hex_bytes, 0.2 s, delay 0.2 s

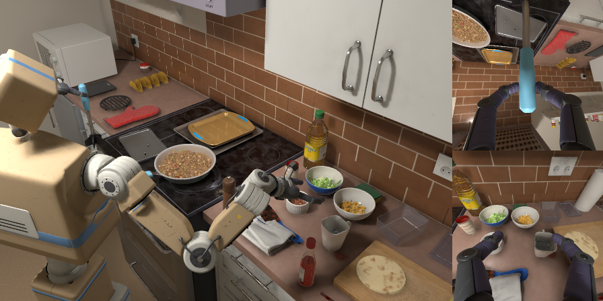R 245 807 962, 76 48 44, 50 0 -87, 84, tips 0 -50 146, 0 50 147. L -597 666 1430, 48 57 67, -81 0 59, 22, tips 0 19 145, 0 -19 146. Base. Camera 1946, -2 56 83, 100 3 0

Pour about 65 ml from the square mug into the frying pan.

69B8BA8EF7B080E82C551800800800800800800800800800800800800F12800800800800800800800800800
